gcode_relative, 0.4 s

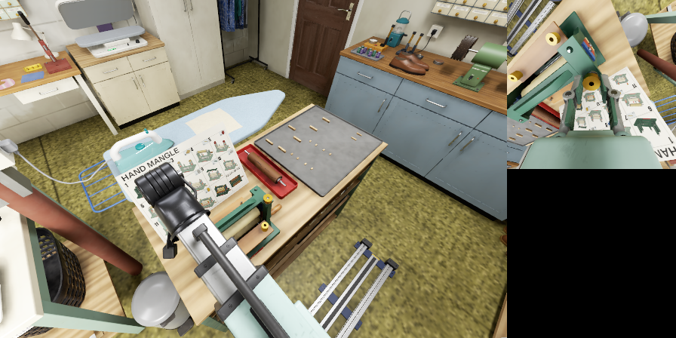R 17 526 218, 0 0 -100, -84 54 0, 29. Base. Head 50 50. Camera 4 229 778, 41 49 -77, 77 -64 0

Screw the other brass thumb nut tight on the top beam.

G91 G1 X0.0 Y0.0 Z0.0 A0.0 B0.0 C-51.5 S21.1
